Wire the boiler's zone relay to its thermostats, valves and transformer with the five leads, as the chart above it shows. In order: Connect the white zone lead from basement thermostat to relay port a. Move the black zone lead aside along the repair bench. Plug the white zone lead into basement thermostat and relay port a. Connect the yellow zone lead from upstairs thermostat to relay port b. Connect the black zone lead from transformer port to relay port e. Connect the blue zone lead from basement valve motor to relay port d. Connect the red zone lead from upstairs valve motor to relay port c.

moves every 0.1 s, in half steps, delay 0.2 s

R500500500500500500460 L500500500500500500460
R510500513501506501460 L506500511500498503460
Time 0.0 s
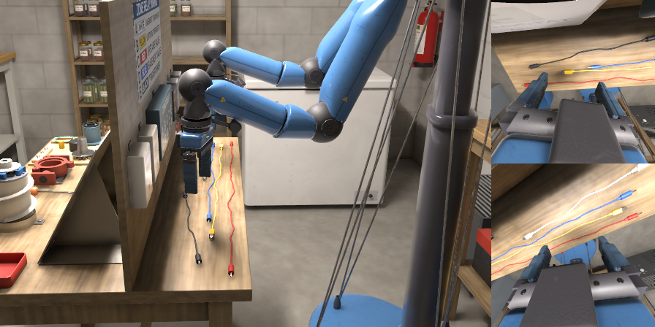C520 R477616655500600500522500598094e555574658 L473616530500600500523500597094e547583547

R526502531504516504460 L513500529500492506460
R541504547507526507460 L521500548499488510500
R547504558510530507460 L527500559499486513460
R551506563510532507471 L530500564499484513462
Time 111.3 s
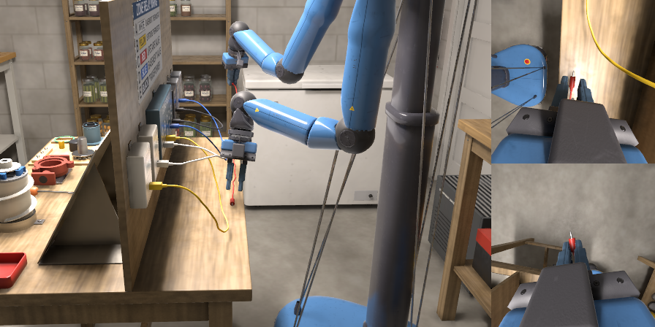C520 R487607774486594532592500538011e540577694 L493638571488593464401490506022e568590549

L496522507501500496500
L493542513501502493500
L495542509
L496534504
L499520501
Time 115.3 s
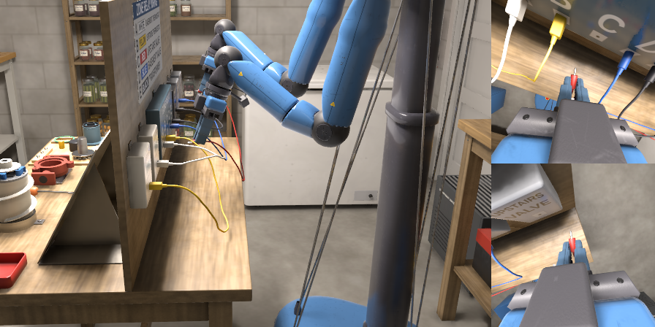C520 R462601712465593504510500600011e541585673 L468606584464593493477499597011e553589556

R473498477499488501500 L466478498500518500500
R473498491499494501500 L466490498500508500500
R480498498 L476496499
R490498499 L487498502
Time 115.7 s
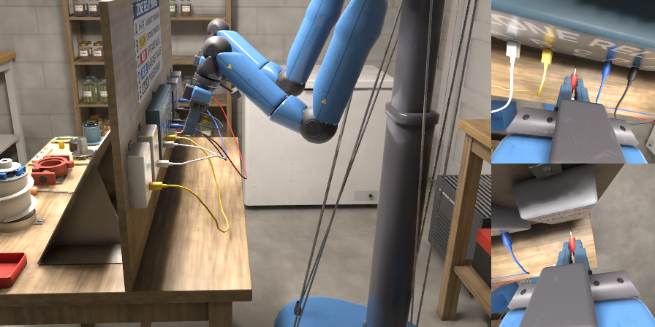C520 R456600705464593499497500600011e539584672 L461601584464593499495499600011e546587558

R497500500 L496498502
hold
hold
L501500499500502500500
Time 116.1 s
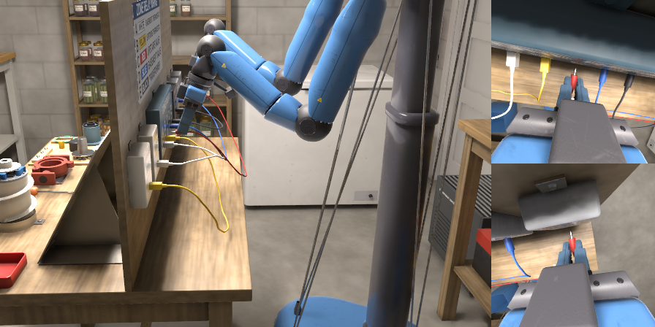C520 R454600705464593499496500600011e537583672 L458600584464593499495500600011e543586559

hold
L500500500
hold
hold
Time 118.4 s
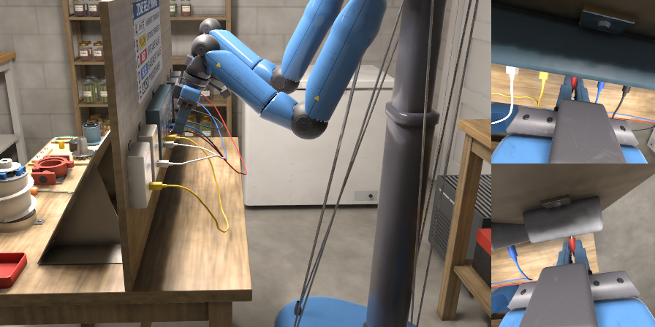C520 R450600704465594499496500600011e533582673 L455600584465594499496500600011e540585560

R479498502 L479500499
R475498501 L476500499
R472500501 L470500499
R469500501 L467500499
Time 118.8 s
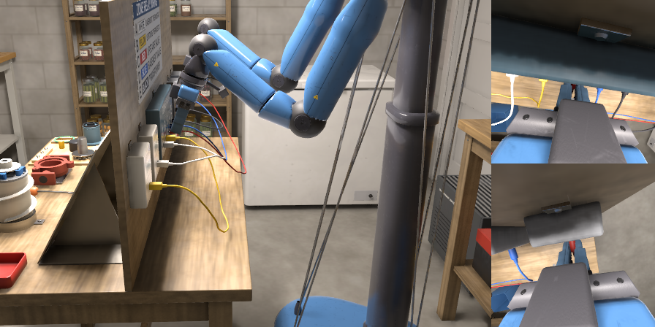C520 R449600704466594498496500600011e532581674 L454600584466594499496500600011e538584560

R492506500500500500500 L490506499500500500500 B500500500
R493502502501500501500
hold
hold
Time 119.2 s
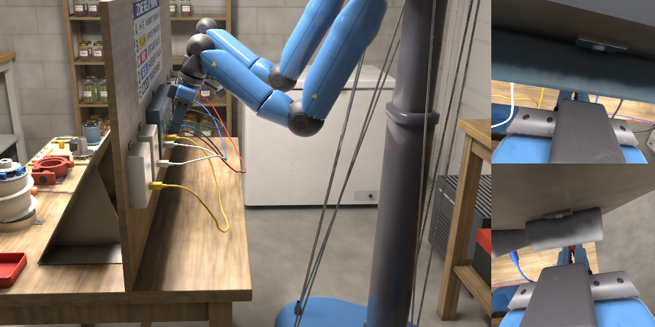C520 R448600704466594498496500600011e531581674 L452600583466594499496500600011e537583560

R492500500
hold
R492498500500500503500
R494498500500500506500 L500504500
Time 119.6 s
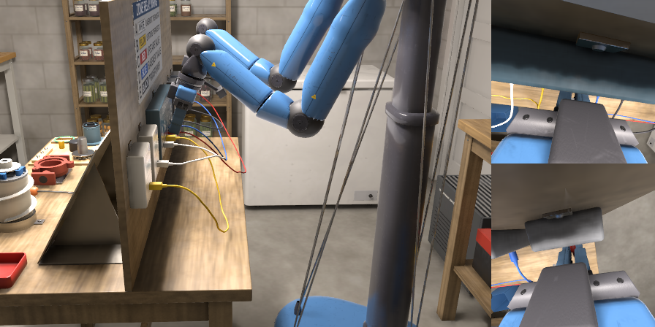C520 R448600704466594498496500600011e531581674 L452600583466594499496500600011e537584560

R497498500 L503504500
R499496501 L506504500
R500496500 L508502500500500497500
hold
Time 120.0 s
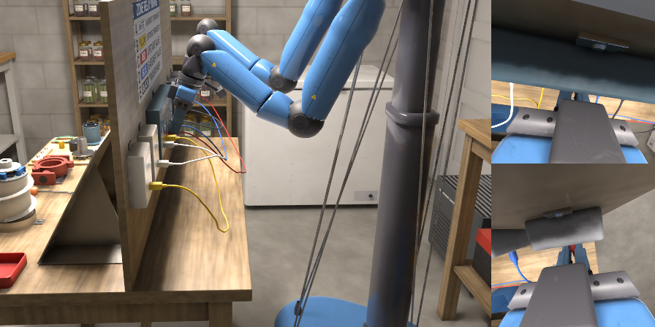C520 R448600704465594498496500600011e532581673 L452600583466594499496500600011e538584560

hold
R503498500500500500500 L503498500500500500500
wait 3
L501498499
hold
hold
R503498500
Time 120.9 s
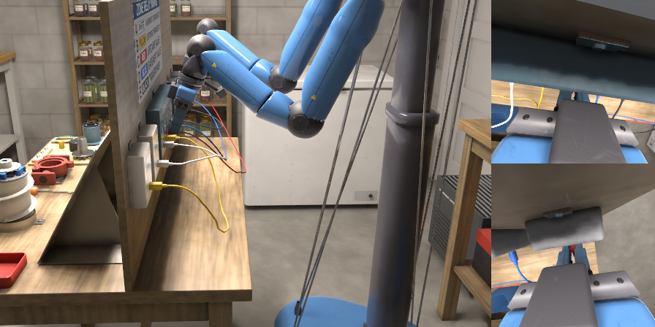C520 R448600704465594498496500600011e532581673 L452600583466594499496500600011e538584560

R503498500500500500515 L503498500500500500515
hold
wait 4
R501498499 L503498500500500500506
R508486500501500501500 L517482500
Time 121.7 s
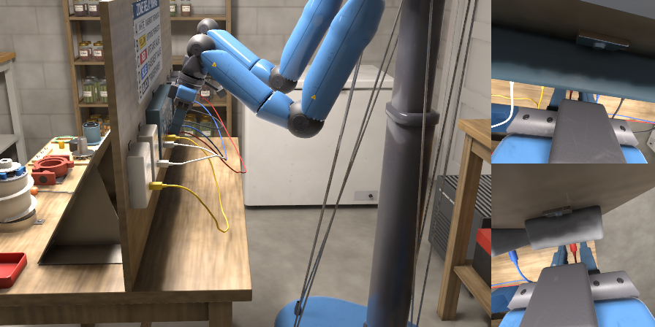C520 R448600705465594498496500600026e532581674 L453600584466594499496500600026e538584560

R518472501501500501505 L535464501500500503500
R531470499500500503500 L552462497499500516500
R540476496500500506500 L562470490498500526500
R551482490502498510500 L566480480498500534500
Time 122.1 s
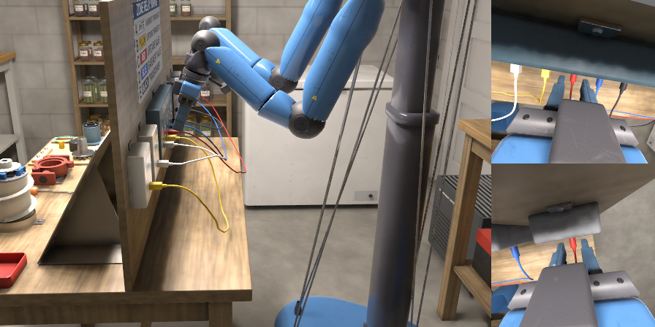C520 R449598705464593499496500600032e533582674 L455598584466594499496500600032e540584560

R559490487502496513500 L564488473498500537500
R563494486500496514500 L559498470498500537500
R562496485500496517500 L552502469498500537500
R559502482499496518500 L545504471499500535500
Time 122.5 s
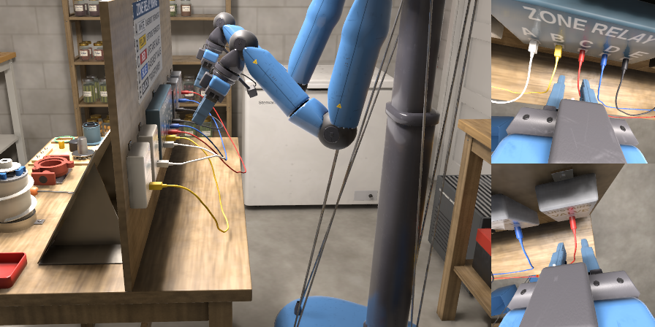C520 R461594703458591499494498600031e542586671 L470591580444583498496501600032e561590553

R556506479499496516500 L538502475499500535500
R550506473499502507500 L531500480498500537500
R540504469497506497540 L522498485499500535540
R531502474497506494540 L513496493501500528540
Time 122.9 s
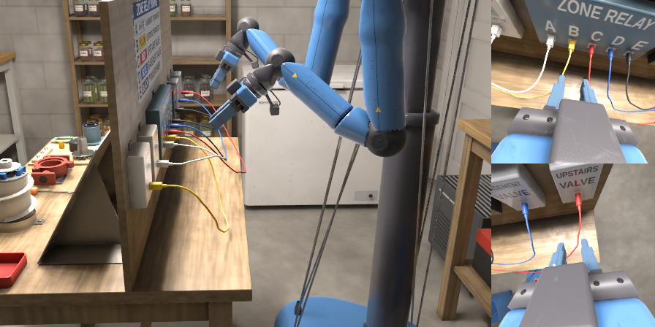C520 R474594699447584497492498600031e558590662 L480592574424565497496501600032e586588538

R519500483497504494540 L507496498500500520540
R510500490498502496540 L504498501500500511540
R504502496500502497540 L501498501500500506527
R503500500501500499529
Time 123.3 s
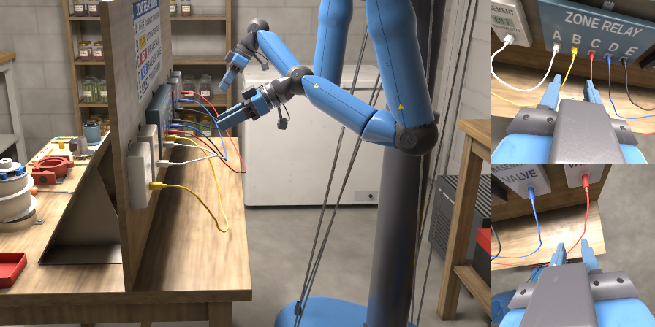C520 R481594694448585498496500600037e565590658 L484591572412547497496500600054e597584527

R503498500500500500500
L500500500
hold
hold
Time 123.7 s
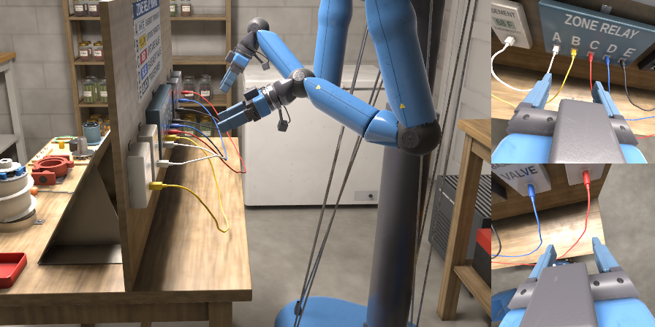C520 R482594693449586499496500600074e565590658 L484591572411545497496500600081e598583526

hold
hold
R500500500
R497500500 L499500499
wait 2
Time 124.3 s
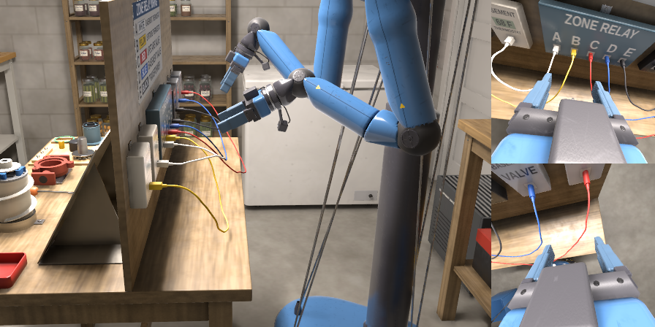C520 R482594693449586498497500600080e565590657 L484591572411545497496500600081e598583526

hold
hold
hold
hold
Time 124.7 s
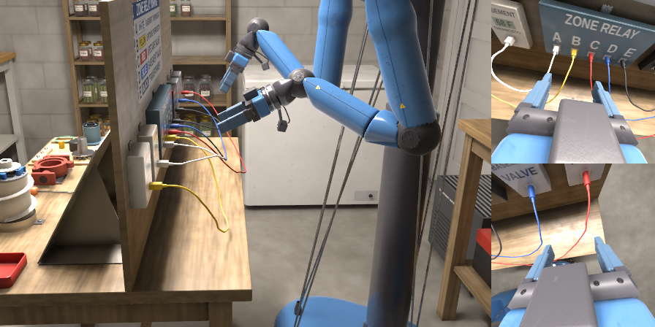C520 R482594693449586499497500600080e565590658 L484591572411545497496500600081e598583526

hold
hold
hold
hold
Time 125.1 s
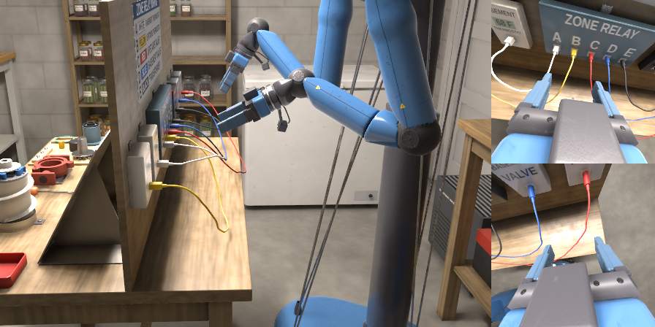C520 R482594693449586499497500600080e565590658 L484591572411545497496500600081e598583526

hold
hold
hold
hold
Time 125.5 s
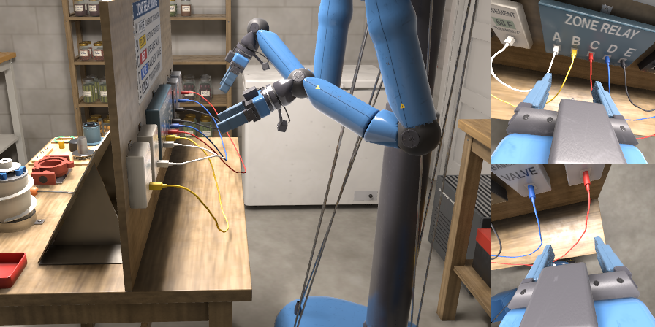C520 R482594693449586499497500600080e565590658 L484591572411545497496500600081e598583526

done
